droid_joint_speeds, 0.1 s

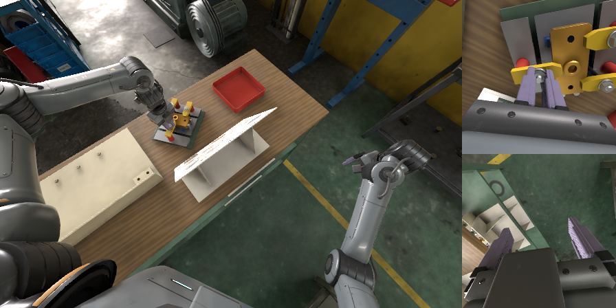R joints 25 12 -1 87 28 -115 17, 542 -360 126, 0 0 -100, -74 -67 0, 94. L joints 84 59 -105 86 -70 -2 14, 485 423 96, 0 0 -100, 97 -23 0, 16. Torso joints 569. Base. Camera 212 20 776, 34 13 -93, 37 -93 0

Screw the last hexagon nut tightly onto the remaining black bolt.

[0.00, 0.00, 0.00, 0.00, 0.00, 0.00, 0.00, 0.00, 0.11, -0.02, -0.17, 0.01, 0.06, 0.06, -1.97, 1.00, 0.000, 0.000, 0.000, 0.00]
